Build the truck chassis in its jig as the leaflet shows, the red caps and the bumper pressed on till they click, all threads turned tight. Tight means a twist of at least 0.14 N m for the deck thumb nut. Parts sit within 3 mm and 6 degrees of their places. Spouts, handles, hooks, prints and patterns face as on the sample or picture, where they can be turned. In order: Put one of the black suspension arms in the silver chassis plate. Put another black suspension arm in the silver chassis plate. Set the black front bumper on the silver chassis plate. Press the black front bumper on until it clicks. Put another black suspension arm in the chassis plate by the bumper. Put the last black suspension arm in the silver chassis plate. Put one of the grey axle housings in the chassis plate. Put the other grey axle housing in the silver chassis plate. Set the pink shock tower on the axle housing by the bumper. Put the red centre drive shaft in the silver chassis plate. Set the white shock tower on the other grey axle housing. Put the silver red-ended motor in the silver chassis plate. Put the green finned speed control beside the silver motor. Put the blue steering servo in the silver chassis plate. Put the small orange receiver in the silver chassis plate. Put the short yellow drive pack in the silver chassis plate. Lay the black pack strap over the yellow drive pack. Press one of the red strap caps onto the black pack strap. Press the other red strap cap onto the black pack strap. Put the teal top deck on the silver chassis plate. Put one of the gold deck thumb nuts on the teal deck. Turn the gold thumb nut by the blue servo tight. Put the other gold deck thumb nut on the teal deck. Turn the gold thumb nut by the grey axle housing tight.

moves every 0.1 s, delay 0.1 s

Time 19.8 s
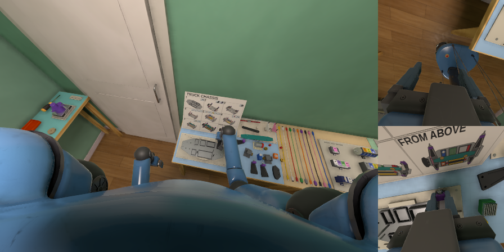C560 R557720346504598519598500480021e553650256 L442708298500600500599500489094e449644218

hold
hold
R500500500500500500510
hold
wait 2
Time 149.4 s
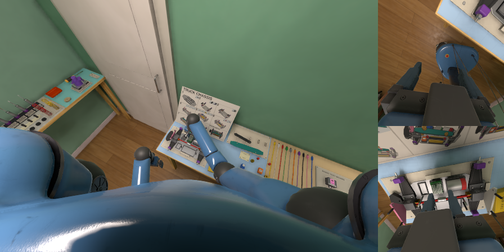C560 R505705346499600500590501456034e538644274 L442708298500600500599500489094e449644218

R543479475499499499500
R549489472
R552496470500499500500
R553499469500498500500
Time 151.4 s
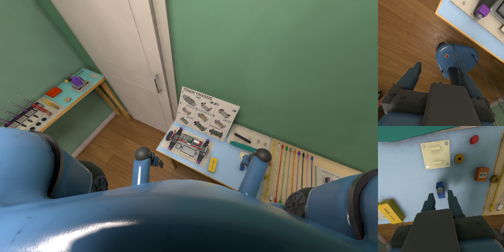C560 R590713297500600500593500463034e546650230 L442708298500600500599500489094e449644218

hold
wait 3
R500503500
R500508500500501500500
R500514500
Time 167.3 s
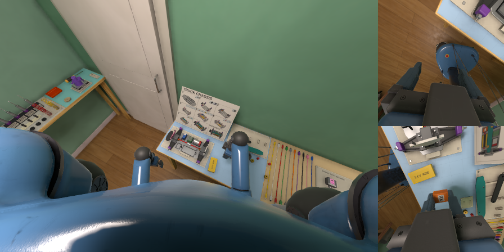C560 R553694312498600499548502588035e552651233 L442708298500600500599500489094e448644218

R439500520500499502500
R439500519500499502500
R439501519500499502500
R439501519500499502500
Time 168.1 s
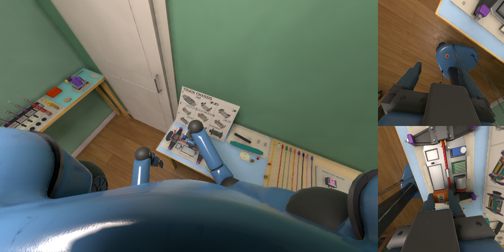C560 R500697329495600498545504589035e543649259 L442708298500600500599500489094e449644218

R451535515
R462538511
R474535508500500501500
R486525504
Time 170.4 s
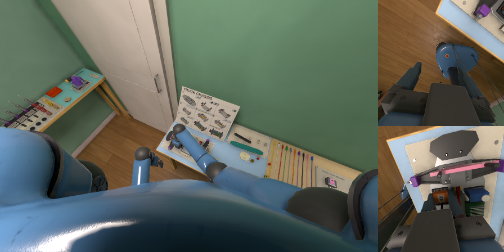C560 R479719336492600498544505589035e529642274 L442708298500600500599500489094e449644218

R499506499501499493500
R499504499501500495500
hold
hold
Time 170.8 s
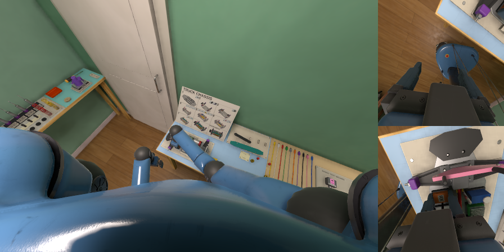C560 R478721336499600500544500590035e526640275 L442708298500600500599500489094e449644218

R500500500
hold
hold
hold
R500500500500500500510
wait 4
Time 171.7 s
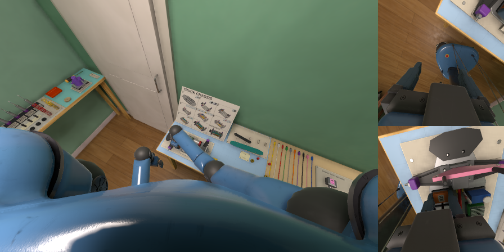C560 R478721336500600500544500590040e526640275 L442708298500600500599500489094e449644218

hold
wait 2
R500495500
R502490499500501500514
R507483495500503500500
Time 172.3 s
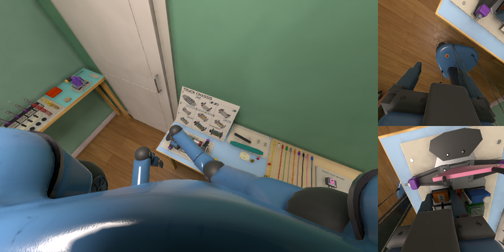C560 R478720336500600500544500590045e526641275 L442708298500600500599500489094e449644218

R512478490500507500500
R519483482500513500500
R525490472500518500500
R528496460499523500500
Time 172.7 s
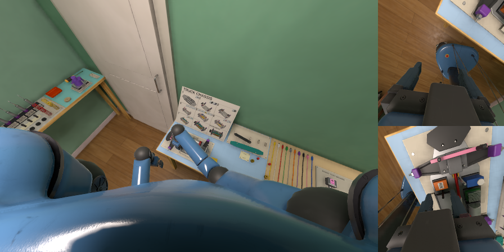C560 R484712331500600500554500584045e532645268 L442708298500600500599500489094e449644218

R528499452499527499500
R529501447500528499500
R530501447500529500500
R535501452499529500500
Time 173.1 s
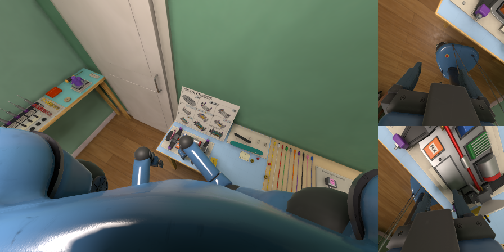C560 R496711311500600501582500557059e546651249 L442708298500600500599500489094e449644218

R541501459499529500500
R549500475500529500500
R555500492500528500500
R553501507499527500500
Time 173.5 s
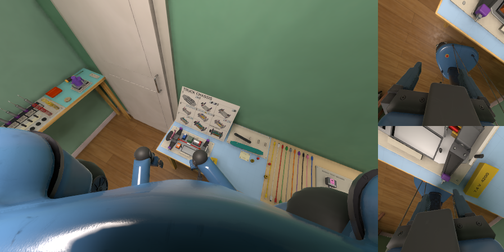C560 R514711294500600501599500515059e561650229 L442708298500600500599500489094e449644218

R548501518499526499500
R538503521500521499500
R528506519500515499500
R517508513500509499500
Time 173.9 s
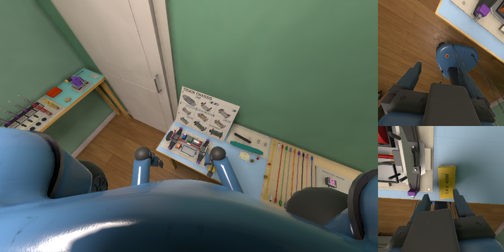C560 R535712300499600500597501477059e558649223 L442708298500600500599500489094e449644218

R508508507501504499500
R503505503
R501503501500501500500
hold
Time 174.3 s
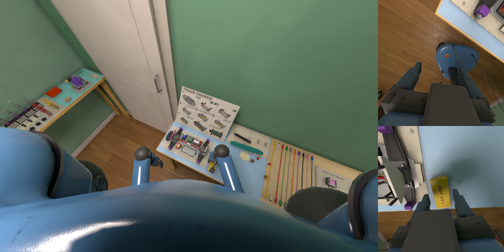C560 R540715303500600500595500469059e556650225 L442708298500600500599500489094e449644218

hold
R500500500
hold
hold
R500503500
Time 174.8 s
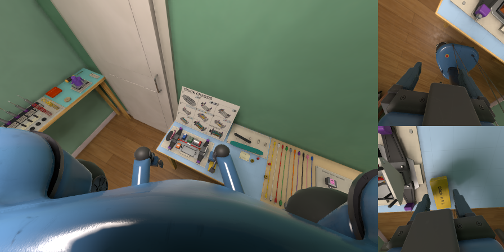C560 R540715303500600500595500468059e556650225 L442708298500600500599500489094e449644218

R500507501
R500512501
R500516501
R500513500
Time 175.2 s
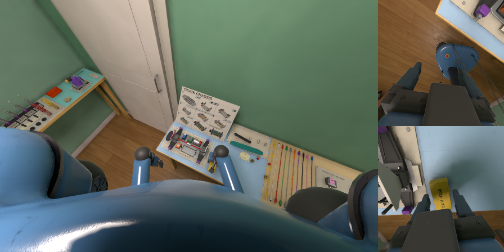C560 R540720304500600500595500468059e556650226 L442708298500600500599500489094e449644218

R500508500
R500504500
hold
hold
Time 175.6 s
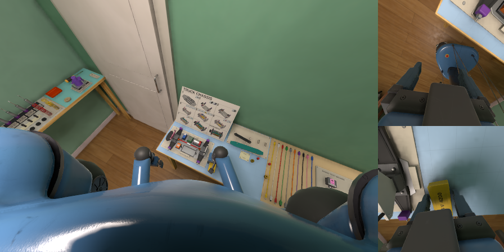C560 R540723304500600500595500468059e556650226 L442708298500600500599500489094e449644218

R500499500500500499460
R500500500500500499460
R500500500500500500460
hold
R500499500500500500460
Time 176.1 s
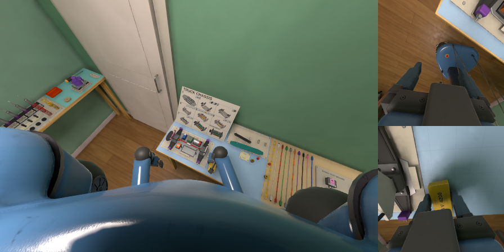C560 R540723304500600500595500468046e556650226 L442708298500600500599500489094e449644218

R500500500500500500490
R500500500500500500490
R500500500500500500490
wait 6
R500495500
R499488500
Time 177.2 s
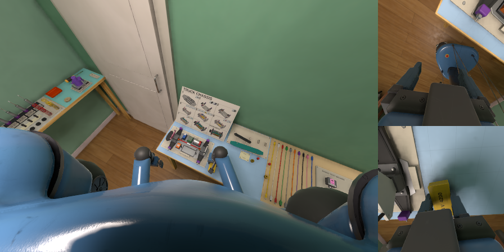C560 R540723303500600500595500468044e556650227 L442708298500600500599500489094e449644218

R497477499500503500500
R493468497500507500500
R485467494500514500500
R476470491499521500500
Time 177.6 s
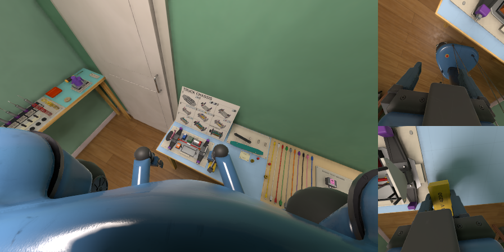C560 R538712303500600500592500460044e557650225 L442708298500600500599500489094e449644218

R466478490499530500500
R458487493499537500500
R454495500499540500500
R453499510499542501500
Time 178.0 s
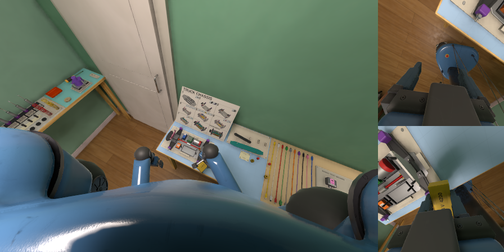C560 R522704299501600499562499422044e559650228 L442708298500600500599500489094e448644218

R458500522499543501500
R464499532499543501500
R472499538499541501500
R481501539499538501500
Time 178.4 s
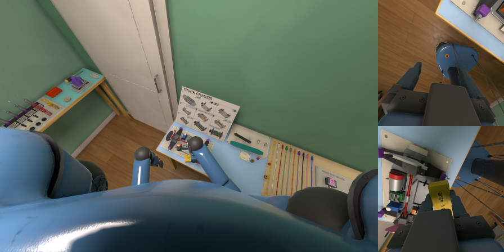C560 R504704310499600497502497400044e551651244 L442708298500600500599500489094e449644218

R488507534500531501500
R493514526500523501500
R497522515500514501500
R499527507501507500500
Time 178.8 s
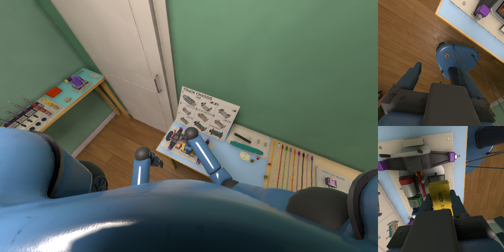C560 R499709323497600496460496409044e543650256 L442708297500600500599500489094e449644218

R500521502501503500500
R500511500
R500505499
R500502499
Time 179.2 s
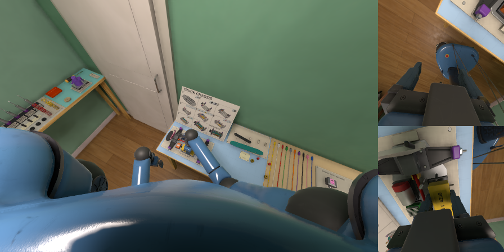C560 R499717325497600497456496411044e542649258 L442708298500600500599500489094e449644218

R500501500
hold
hold
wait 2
R500502500
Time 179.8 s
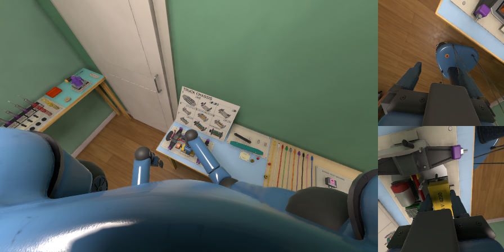C560 R499718325497600497456496410044e542649258 L442708298500600500599500489094e449644218

R500504500
R501502500
R502500500
R504500501
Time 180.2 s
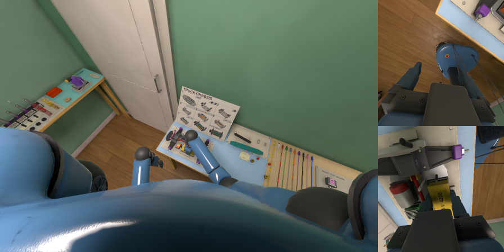C560 R499719325497600497456496410044e542649259 L442708298500600500599500489094e449644218

R504501501
R503501501501500499500
R502502501
R500504500502500498500
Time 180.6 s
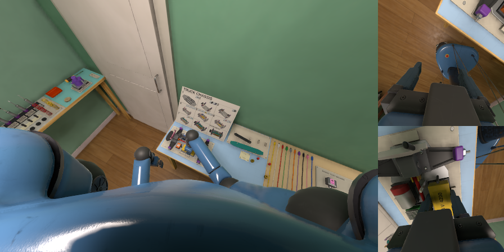C560 R500719325497600498456496410044e543649259 L442708298500600500599500489094e449644218

R499505499502500497500
hold
R499500500
hold
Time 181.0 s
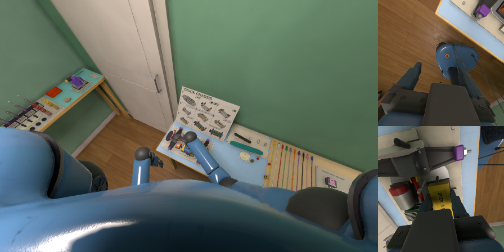C560 R500721325500600500456500410044e542649258 L442708298500600500599500489094e448644218

hold
R500500499500500500510
R500500500500500500507
hold
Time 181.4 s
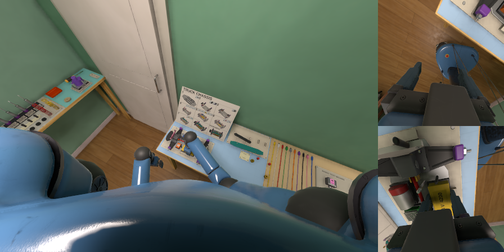C560 R500721325500600500456500410044e542649258 L442708298500600500599500489094e449644218

hold
hold
hold
hold
hold
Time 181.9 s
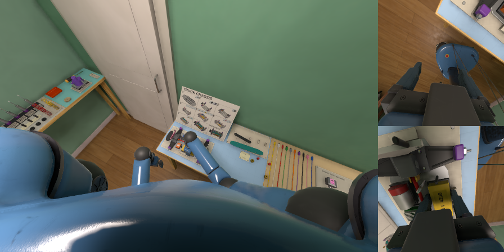C560 R500721325500600500456500410051e542649258 L442708298500600500599500489094e449644218

R500495499
R501488499
R503477501500498500500
R507468502500494500483
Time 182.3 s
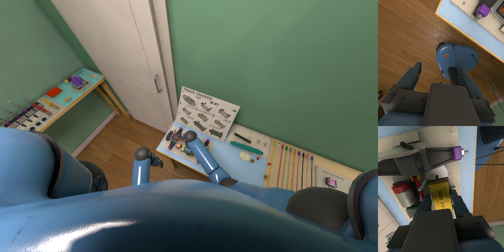C560 R500717325500600500456500410051e542649258 L442708298500600500599500489094e449644218

R516464504500487500500
R525465507500479500500
R536473509500470500500
R545483511500462499500
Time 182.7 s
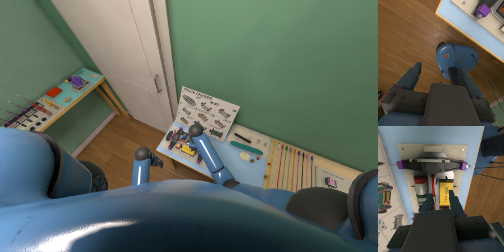C560 R509702327499600500480500402034e545650256 L442708298500600500599500489094e449644218

R549492513500459499500
R551498514500457499500
R552500513500456499500
R551500513500457499500
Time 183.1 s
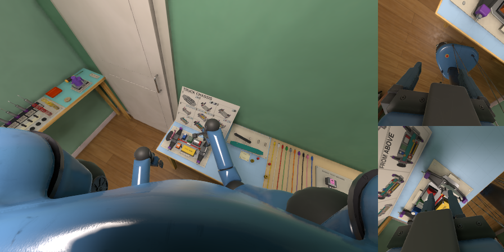C560 R531698333500600500543500410034e549650256 L442708298500600500599500489094e449644218

R551500513500457499500
R552501513500456500500
R552501514500456500500
R551500514500457499500
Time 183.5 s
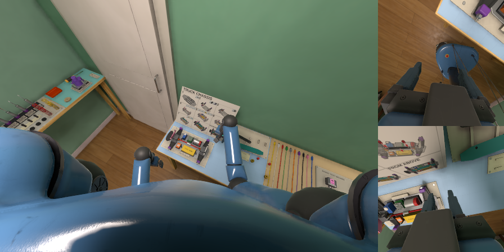C560 R554699339499600500590501456034e553650259 L442708298500600500599500489094e449644218

R551500514500457499500
R552500514500456499500
R552501514501457499500
R551503514501457499500
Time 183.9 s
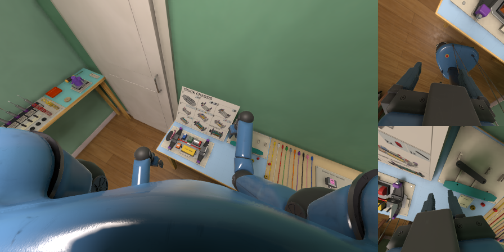C560 R576699345499600500598501521034e558648266 L442708298500600500599500489094e449644218

R548511513500459499500
R543521511500464499500
R534528509500471500500
R524530507500479500500
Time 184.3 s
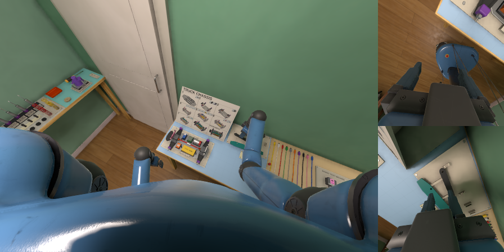C560 R597705350500600500570501571034e566644275 L442708298500600500599500489094e449644218

R513523504501488499500
R505514501
R501507501
R500503500500499500500
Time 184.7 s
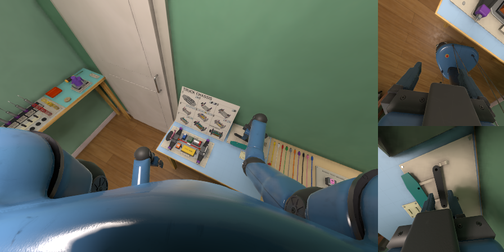C560 R602714351500600500558500581034e570641279 L442708298500600500599500489094e448644218

hold
hold
hold
hold
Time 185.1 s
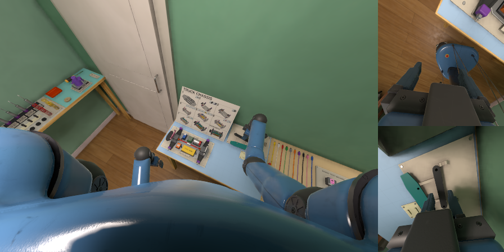C560 R602715351500600500557500582034e570641279 L442708298500600500599500489094e449644218

R499500500
hold
hold
hold
R500503500
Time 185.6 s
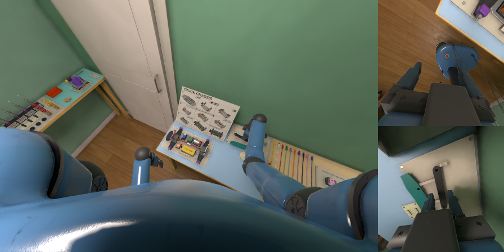C560 R602715351500600500557500582034e570641279 L442708298500600500599500489094e449644218

R499507501
R498512501
R499515501
R500513500
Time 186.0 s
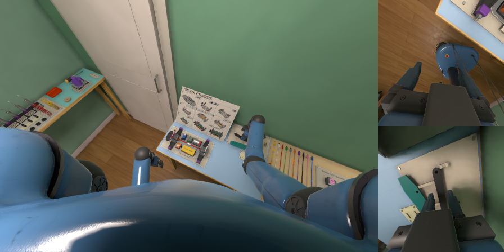C560 R601719351500600500557501582034e570641280 L442708298500600500599500489094e449644218

R500508500
R500504500
hold
hold
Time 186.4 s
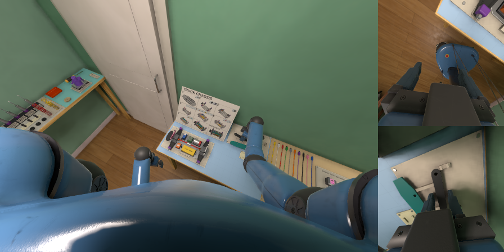C560 R601722351500600500557500582034e571640282 L442708298500600500599500489094e449644218

R500499500500500500466
hold
hold
hold
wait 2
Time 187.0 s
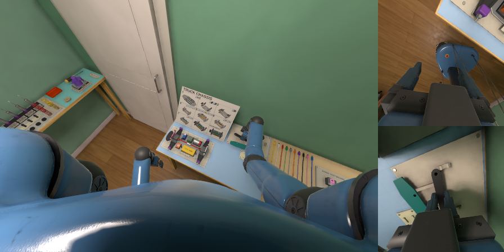C560 R601722351500600500557500582019e571640282 L442708298500600500599500489094e449644218

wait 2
R500495499
R500488499
R498478499
R495468497
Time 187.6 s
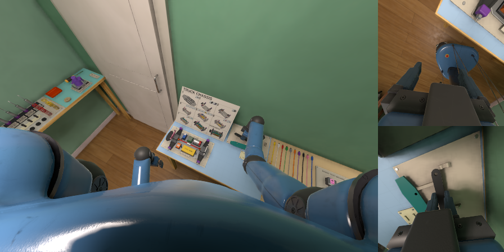C560 R601720351500600500557500582019e570641280 L442708298500600500599500489094e449644218

R486461492
R475459487500499500500
R463465482500498500500
R454473478500498500500
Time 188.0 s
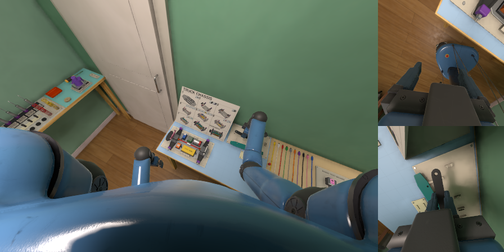C560 R595704348500600501557499582019e565644273 L442708298500600500599500489094e448644218

R447484476499498500500
R443494477499498501500
R441499479499497501500
R440500480500497501500
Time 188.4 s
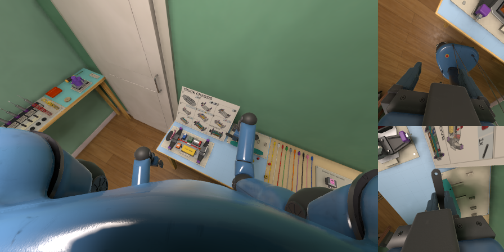C560 R573696338501600500554499584019e557649261 L442708298500600500599500489094e449644218

R440500482500497501500
R439501485
R439501487499498501500
R438501489499497501500
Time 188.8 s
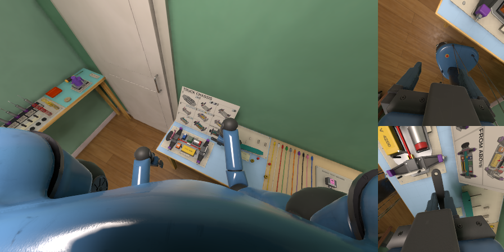C560 R546695331501600501551499586019e552651252 L442708298500600500599500489094e449644218

R437500492500497501500
R438500494500497501500
R440502496
R445505498500498500500
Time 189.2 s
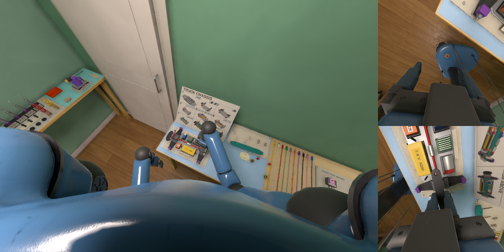C560 R519695327500600500547500588019e548650253 L442708298500600500599500489094e449644218

R455512499500498500500
R467520500500499501500
R480528500
R491531500
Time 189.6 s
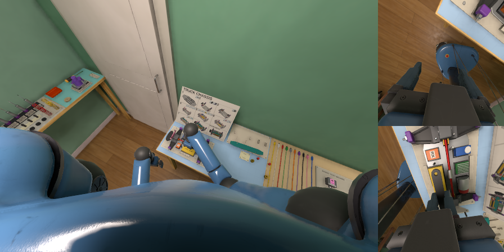C560 R500701326501600500545500589019e542649259 L442708298500600500599500489094e449644218

R497523500
R499513500
R500506500500499500500
R500503500
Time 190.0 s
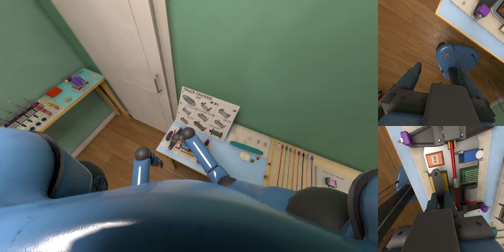C560 R497711326500600500545500589019e541649259 L442708298500600500599500489094e448644218

hold
hold
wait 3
R500501500
R500502500
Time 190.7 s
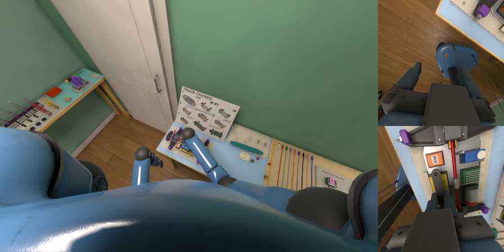C560 R497712326500600500544500590019e541649259 L442708298500600500599500489094e449644218

R500503500
R500503500
R500504500
R500505500
